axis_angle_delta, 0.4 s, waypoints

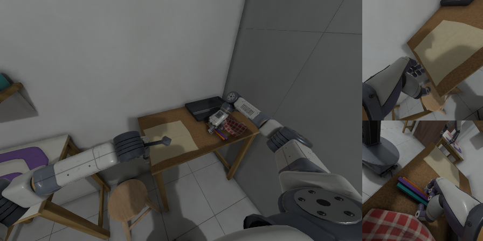R 529 -438 -5, 0 0 -100, -8 100 0, 16, tips 17 24 106, 17 66 106, 6 44 65, -10 41 59, -21 40 54. L 478 -24 61, 0 0 -100, -99 17 0, 44, tips 15 -17 124, 21 -77 125, 4 -76 125, -12 -77 122, -28 -79 109. Camera 128 -34 520, 71 -31 -63, -40 -92 0

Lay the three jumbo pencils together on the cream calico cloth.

right position: 0.0 0.0 0.0; rotation: -0.99 0.10 -0.03 0.6; gripper: 0.0; thumb: 0.0 0.4 0.0; index: 0.0 -0.4 0.0; middle: 0.0 0.1 -0.1; ring: -0.1 0.1 -0.1; little: 0.0 0.0 -0.1
left position: 0.0 0.0 0.0; rotation: 0.66 -0.12 0.74 0.7; gripper: 4.4; thumb: 0.0 0.0 0.0; index: 0.0 0.0 0.0; middle: 0.0 0.0 0.0; ring: 0.0 0.0 0.0; little: 0.0 0.0 0.0
